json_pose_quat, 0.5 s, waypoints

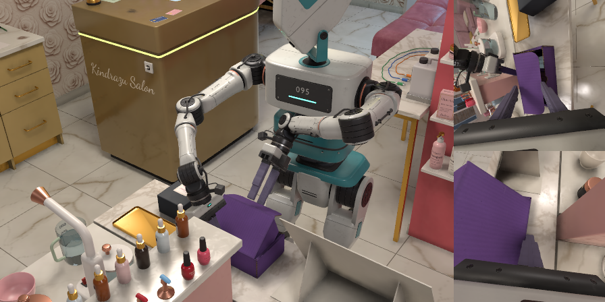R 595 -25 67, 4 44 -90, 100 -8 0, 0. L 433 -3 162, 72 -6 -70, -69 6 -72, 62. Base. Camera 1632 739 1233, -69 -49 -53, -56 83 -4
{"right": {"position": [0.595, -0.025, 0.067], "rotation": [0.152, -0.715, -0.662, -0.166], "gripper": 0.000}, "left": {"position": [0.433, -0.003, 0.162], "rotation": [0.265, -0.625, 0.676, -0.286], "gripper": 0.062}, "base": [0.000, 0.000, 0.000]}

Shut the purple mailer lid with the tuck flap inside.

{"right": {"position": [0.594, -0.025, 0.066], "rotation": [0.153, -0.715, -0.662, -0.164]}, "left": {"position": [0.451, -0.004, 0.136], "rotation": [0.252, -0.630, 0.682, -0.273]}}
